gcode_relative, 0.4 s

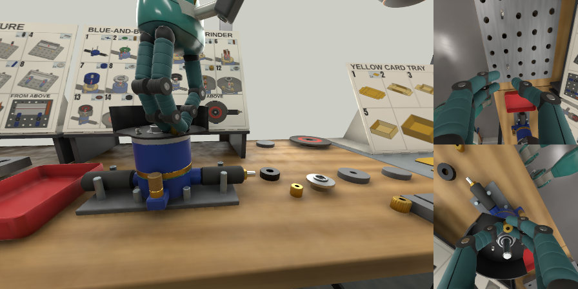R 405 18 120, -5 3 -100, -83 55 5, 4, tips 0 -11 144, 12 9 145, -12 12 146. L 373 452 195, 0 0 -100, 98 -17 0, 19, tips 0 19 145, 12 -18 146, -12 -18 147. Base. Head -6 16. Camera 190 -10 147, 96 -10 -27, -11 -99 0

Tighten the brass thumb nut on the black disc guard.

T1 G91 G1 X0.0 Y0.0 Z0.0 A0.0 B0.0 C0.0 S11.9
T1 M100 (thumb) 0.0 -27.1 13.6
T1 M100 (index) 0.0 21.5 9.4
T1 M100 (middle) 0.0 23.7 9.9
T2 G91 G1 X0.0 Y0.0 Z0.0 A0.0 B0.0 C0.0 S19.3
